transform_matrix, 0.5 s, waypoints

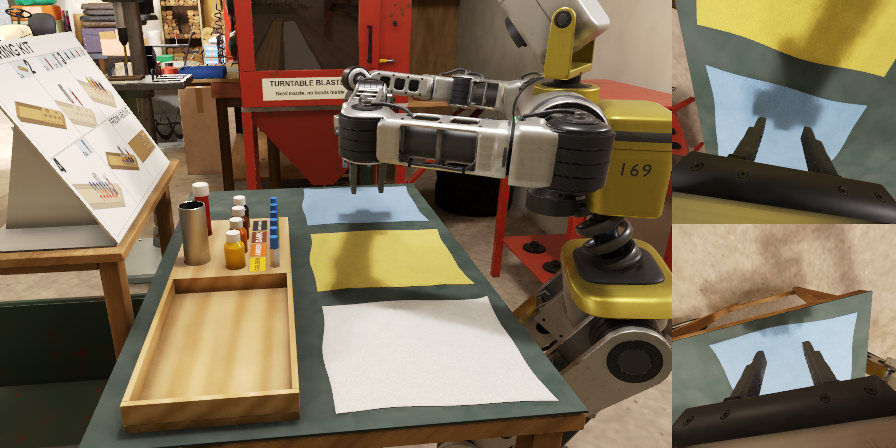R 471 -334 74, -3 8 -100, -94 -33 1, 51. L 405 -142 73, 6 -16 -99, 94 34 0, 50. Base. Camera 179 997 453, 24 -90 -37, -97 -25 -1
right matrix: 0.332 -0.943 -0.034 0.471 -0.939 -0.334 0.078 -0.334 -0.085 0.006 -0.996 0.074; gripper: 0.051
left matrix: -0.333 0.941 0.056 0.405 0.927 0.338 -0.161 -0.142 -0.171 -0.001 -0.985 0.073; gripper: 0.050
base: 0.000 0.000 0.000

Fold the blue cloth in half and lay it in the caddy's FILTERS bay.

right matrix: 0.359 -0.933 -0.032 0.474 -0.929 -0.360 0.084 -0.325 -0.090 0.000 -0.996 0.015
left matrix: -0.349 0.935 0.059 0.406 0.921 0.354 -0.160 -0.133 -0.171 -0.002 -0.985 0.015
